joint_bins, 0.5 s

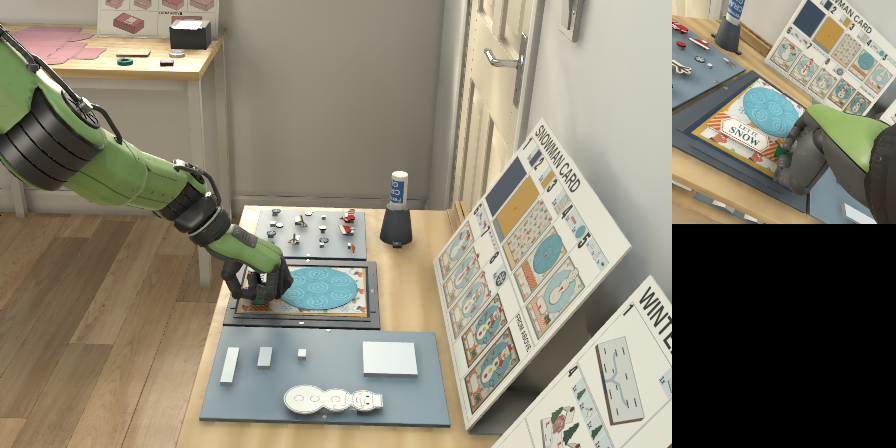R joints -14 41 69 -60 103, 263 -592 5, 0 -5 -100, -7 -100 5, 2, tips 18 34 106, 18 58 108, 7 44 67, -10 42 60. Torso joints 854. Base. Camera -744 -667 645, 89 -3 -45, -2 -100 2

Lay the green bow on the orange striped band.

133 126 123 124 122 0 128 128 128 128 128 128 128 128 128 128 128 128 128 128 128 128
